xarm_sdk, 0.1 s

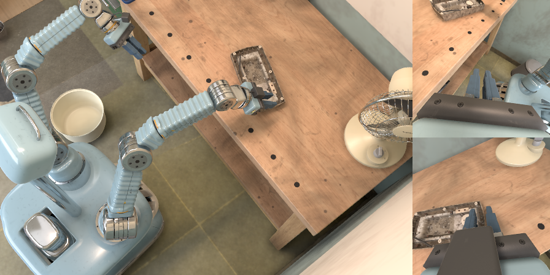R 675 -313 912, 70 -36 -62, -46 -89 0, 24. L 489 118 917, 20 -72 -66, -96 -29 2, 13. Camera 41 -618 2259, 27 25 -93, 71 -71 2
right.set_servo_cartesian([675.5, -312.8, 911.8, -179.9, -51.6, -27.3])
right.set_gripper_position(218)
left.set_servo_cartesian([488.8, 117.7, 916.7, 178.2, -48.5, -71.9])
left.set_gripper_position(116)

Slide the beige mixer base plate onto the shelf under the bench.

right.set_servo_cartesian([676.3, -313.5, 905.3, -179.9, -51.6, -27.3])
left.set_servo_cartesian([488.8, 117.6, 916.9, 178.2, -48.5, -71.9])
